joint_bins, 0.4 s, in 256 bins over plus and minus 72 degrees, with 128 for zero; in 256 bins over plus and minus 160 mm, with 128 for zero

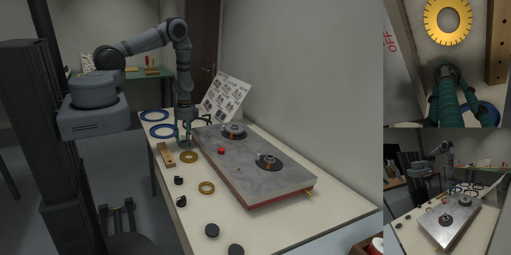R joints -66 61 62 117 -17 2 78, 429 172 30, 0 -1 -100, -83 -56 1, 54. Torso joints 877. Base. Camera 109 -728 588, 33 83 -45, 93 -37 1

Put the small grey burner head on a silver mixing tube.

128 128 128 128 128 128 128 25 128 128 128 128
